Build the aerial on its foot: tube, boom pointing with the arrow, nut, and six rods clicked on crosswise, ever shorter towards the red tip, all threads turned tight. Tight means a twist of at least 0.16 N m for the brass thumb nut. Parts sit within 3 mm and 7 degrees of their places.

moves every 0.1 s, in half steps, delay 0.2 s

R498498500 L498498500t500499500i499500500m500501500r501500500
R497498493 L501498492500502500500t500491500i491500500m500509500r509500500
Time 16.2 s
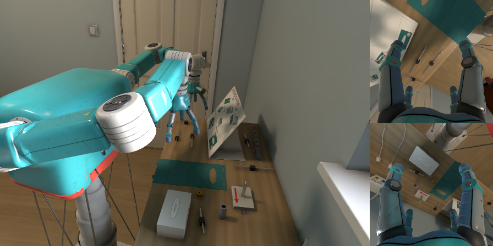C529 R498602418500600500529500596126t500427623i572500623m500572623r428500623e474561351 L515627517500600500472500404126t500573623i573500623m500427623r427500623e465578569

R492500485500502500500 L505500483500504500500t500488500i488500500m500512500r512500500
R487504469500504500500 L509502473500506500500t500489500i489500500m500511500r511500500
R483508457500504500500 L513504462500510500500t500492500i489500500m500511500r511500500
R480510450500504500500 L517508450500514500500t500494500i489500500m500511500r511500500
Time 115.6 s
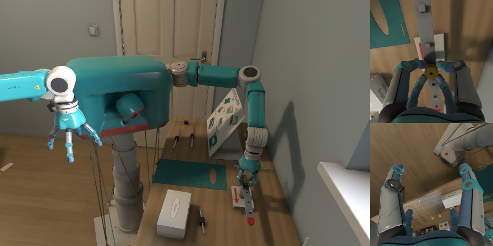C529 R418614406500600500598500519126t500427623i572500623m500572623r428500623e348570394 L572670434500600500590500544031t500523622i522500622m500478623r478500623e575585499

L500496502500612500500t500502501i502500501
L500498502500612500500
L498498502500612500500
L500498502498610500500e500500500
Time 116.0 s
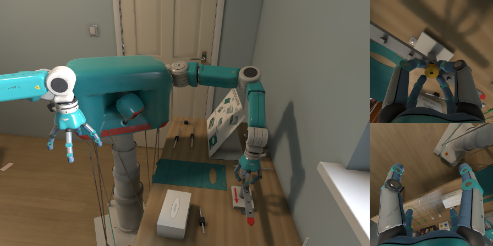C529 R418614406500600500598500519126t500427623i572500623m500572623r428500623e348570394 L572670434500600500593500462034t500524623i524500623m500476623r476500623e575585499

L500496502498610502500
L500496500500610502500
L500498500500610500500
L498498502500612500500
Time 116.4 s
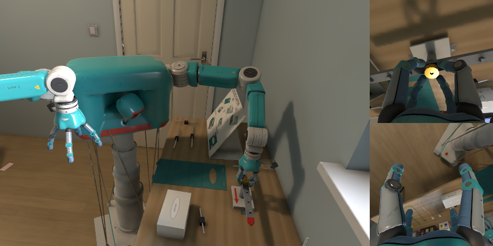C529 R418614406500600500598500519126t500427623i572500623m500572623r428500623e348570394 L572670434500600500534500406036t500525623i525500623m500476623r475500623e575586499

L499498504500612500500
L500496502500612500500e500498498
L500496500500610502500
L498496500500610502500
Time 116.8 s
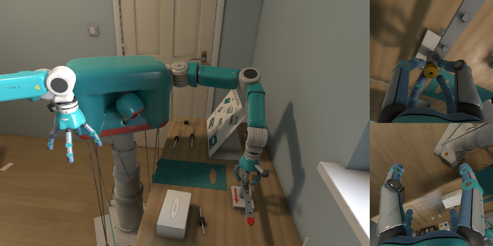C529 R418615406500600500598500519126t500427623i572500623m500572623r428500623e348570394 L572671434500600500452500412036t500525623i525500623m500476623r475500623e575587500

L500498502498610500500
L500498502498612500500
L500498502500610502500
L500498500500610502500e500498498
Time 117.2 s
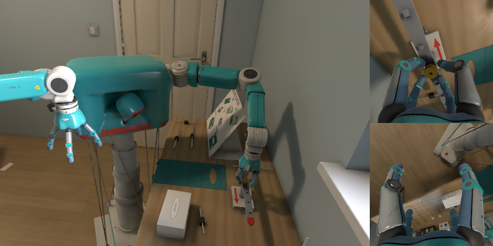C529 R418615406500600500598500519126t500427623i572500623m500572623r428500623e348570394 L572670434500600500403500477036t500525623i525500623m500476623r475500623e575587500

L500496500500610500500
L498496502500612500500
L500496502500610500500
L500498502500610500500
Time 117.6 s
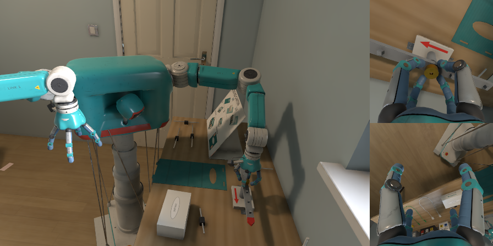C529 R418615406500600500598500519126t500427623i572500623m500572623r428500623e348570394 L572671434500600500418500558036t500525623i525500623m500476623r475500623e575587500

L500498502500604502500
L498498502500564502500
L500496502500522500500
hold
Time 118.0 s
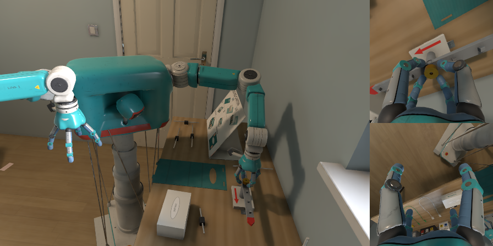C529 R418614406500600500598500519126t500427623i572500623m500572623r428500623e348570394 L572671434500600500486500599036t500525623i525500623m500476623r475500623e575589500

hold
L500498500500492500500t500496500i495500500m500503500r504500500
L500498500500486500500t500495500i494500500m500504501r505500500
L498498502500484500500t500495500i494500500r505500500
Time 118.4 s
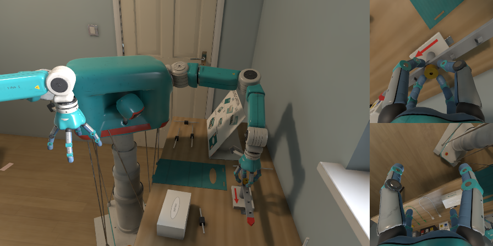C529 R418614406500600500598500519126t500427623i572500623m500572623r428500623e348570394 L572670434500600500496500600036t500525623i525500623m500476623r475500623e575589500

L498498502500480500500t500495500i494500500m500505500r505500500
L500496502500458500500t500495500i494500500m500506500r505500500e500492500
L500496502500432498500t500495500i494500500m500506500r506500500
L500496500500410498500t500497498i494500497m500505497r505500497
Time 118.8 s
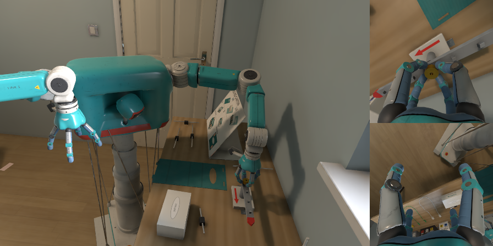C529 R418614406500600500598500519126t500427623i572500623m500572623r428500623e348570394 L572671434500600500484500599026t500519623i519500624m500480624r480500623e575589500

L500498502500396500500t500492495i486500492m500514493r513500493
L500498502500390500500t500486492i479500487m500521488r520500488
L500496502500388498500t500486492i478500487m500522488r521500488
L500496502500388498500m500521488e500492498
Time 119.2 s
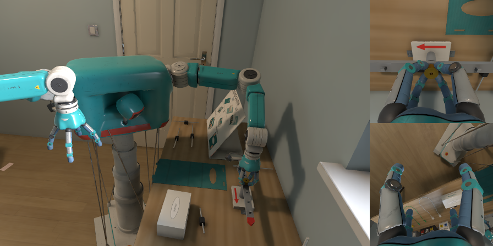C529 R418614406500600500598500519126t500427623i572500623m500572623r428500623e348570394 L572671434500600500428500570022t500517623i517500624m500482623r482500623e575588500

L500496502500388500500r520500489
L500494502500388500500t500487493
L499494504500388498500
L499496504500390498500
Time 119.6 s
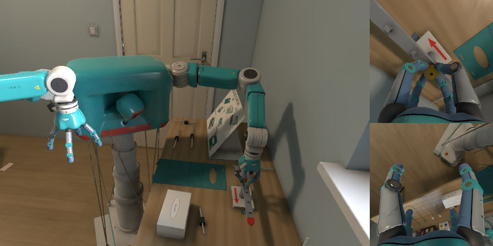C529 R418614406500600500598500519126t500427623i572500623m500572623r428500623e348570394 L572671434500600500400500492020t500516622i516500623m500482623r483500623e575587499

L499494504500388500500e500496498
L499494504500388500500
L499496504500390498500
L497494504500388498500
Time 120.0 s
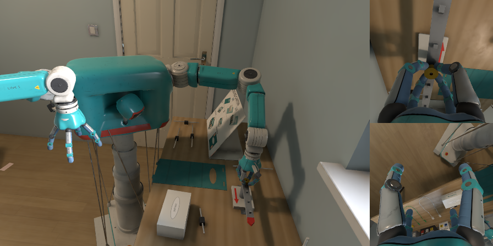C529 R418614406500600500598500519126t500427623i572500623m500572623r428500623e348570394 L572671434500600500440500420021t500516622i516500623m500483623r483500623e575587499

Re500502500 L497494504500388500500e499492496
L497494504500390500500
L497494504500390500500
L498494502500388500500
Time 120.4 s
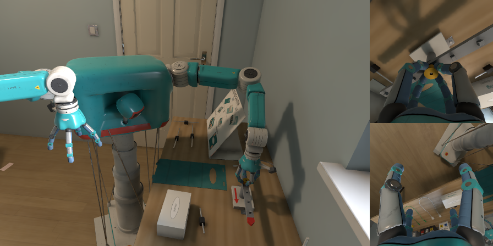C529 R418615406500600500598500519126t500427623i572500623m500572623r428500623e348570394 L572671434500600500520500402020t500516622i516500623m500483623r483500623e575586499

L498494502502388500500
L498494502502390500500
L498494502500388498500e498492498
L498494502500388498500
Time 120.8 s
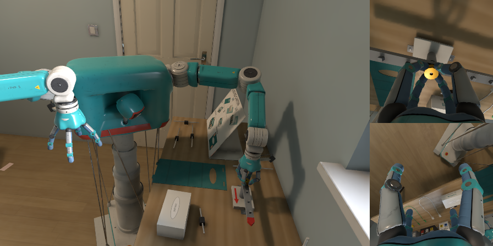C529 R418614406500600500598500519126t500427623i572500623m500572623r428500623e348570394 L572671434500600500586500449021t500516622i516500623m500483623r483500623e575586499

L498494502500390500500
L498494502500390500500
L498494502500388498500
L498494502500388498500e498492498
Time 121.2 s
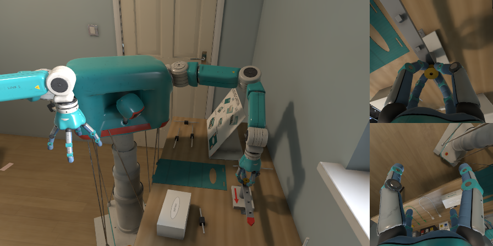C529 R418614406500600500598500519126t500427623i572500623m500572623r428500623e348570394 L572671434500600500595500530021t500516622i516500623m500483623r483500623e575585499

L498494502500398500500
L500494500500436500500
hold
hold
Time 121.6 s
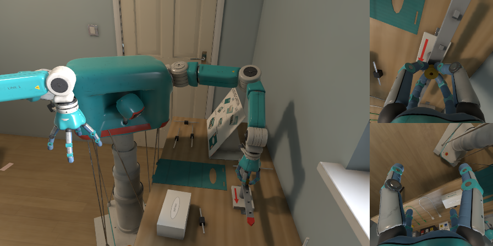C529 R418615406500600500598500519126t500427623i572500623m500572623r428500623e348570394 L572670434500600500543500590021t500516622i516500623m500483623r483500623e574584498

hold
L500494502498506500500t500493497i489500495m500511495r510500496
L500494502498518500500t500499500i499500500m500501500r501500500
L500496500500548500500t500502500i501500500m500499500r499500500
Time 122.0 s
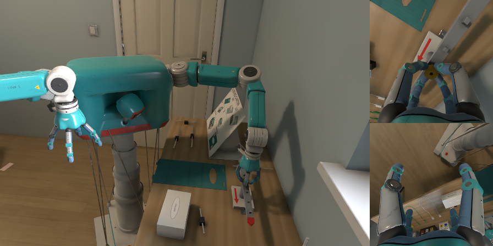C529 R418614406500600500598500519126t500427623i572500623m500572623r428500623e348570394 L572670434500600500534500594021t500516622i516500623m500483623r483500623e574584498

L500496500500580500500t500503500i502500500m500498500r497500500
L498496502500600500500t500503499i503500499m500497499r496500499e499498496
L500498502500608500500t500505499i506500499m500495499r494500499
L500498502500610500500t500505500i506500499m500495500r495500500
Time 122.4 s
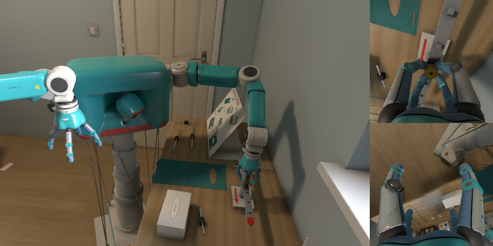C529 R418614406500600500598500519126t500427623i572500623m500572623r428500623e348570394 L572670434500600500565500576025t500519623i519500624m500481623r481500623e575585498

L499498504500610500500i504500500r497500501
L500498502500610502500m500498500
L500496502500610502500
L498498502500612500500
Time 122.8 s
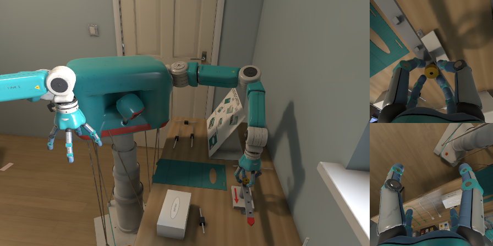C529 R418614406500600500598500519126t500427623i572500623m500572623r428500623e348570394 L572670434500600500600500504035t500524623i525500623m500476623r475500623e575585499

L498498502500612500500
L498498502500612500500e498496498
L500496500498610500500
L500496500500610502500
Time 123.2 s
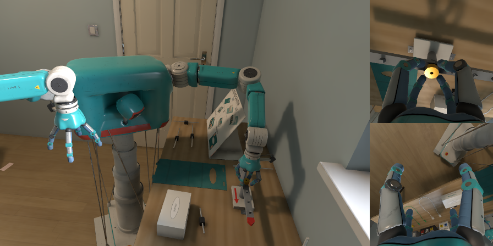C529 R418614406500600500598500519126t500427623i572500623m500572623r428500623e348570394 L572670434500600500569500428037t500525623i525500623m500475623r475500623e575586499

L500498502500610502500
L500498502500612500500
L500496502500612500500
L498498502500610502500
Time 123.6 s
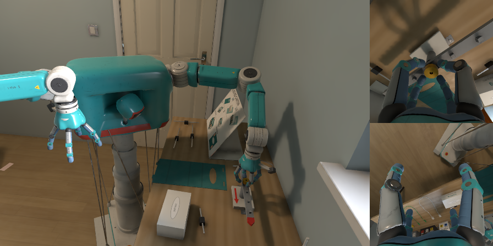C529 R418615406500600500598500519126t500427623i572500623m500572623r428500623e348570394 L572670434500600500493500400037t500525623i525500623m500475623r475500623e575586499

L500498502498610502500e502500500
L500496500498610500500
L500496500500612500500
L500498502500612500500
